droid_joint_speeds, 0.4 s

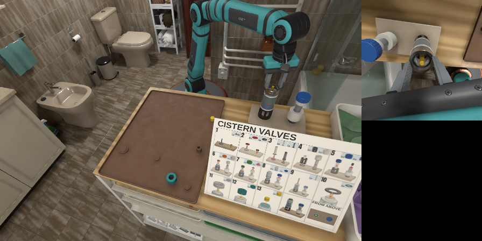R joints -18 11 74 0 95 -152, 726 218 206, 0 0 -100, -17 -99 -1, 42. Base. Camera 1304 -191 737, -67 2 -74, 15 98 -11

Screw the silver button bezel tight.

[0.00, 0.00, 0.03, 0.00, -0.02, 1.50, 0.62, 0.000, 0.000, 0.000]
